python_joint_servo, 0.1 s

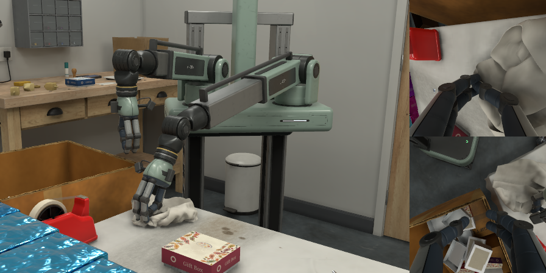R joints 35 97 43 0 -97 -56, 424 -438 904, 0 0 -100, 94 34 0, 29, tips 0 -24 146, 12 22 147, -12 22 147. L joints -44 81 275 0 -50 0, 634 -396 774, 37 -36 -86, -61 60 -51, 0, tips 0 -1 143, 12 -3 147, -12 0 146. Torso joints 583. Camera 1799 -410 1259, -96 14 -23, 14 99 2
right.servo_j([0.619, 1.693, 0.043, -0.001, -1.691, -0.969])
right.gripper.move(0.029)
right.move_thumb(0.000, -0.024, 0.146)
right.move_index(0.012, 0.022, 0.147)
right.move_middle(-0.012, 0.022, 0.147)
left.servo_j([-0.768, 1.415, 0.275, 0.004, -0.874, -0.007])
left.gripper.move(0.000)
left.move_thumb(0.000, -0.001, 0.143)
left.move_index(0.012, -0.003, 0.147)
left.move_middle(-0.012, 0.000, 0.146)
torso.move(0.583)

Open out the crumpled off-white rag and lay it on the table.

right.move_index(0.012, 0.023, 0.147)
right.move_middle(-0.012, 0.023, 0.147)
left.move_thumb(0.000, -0.028, 0.122)
left.move_index(0.012, 0.025, 0.130)
left.move_middle(-0.012, 0.024, 0.130)
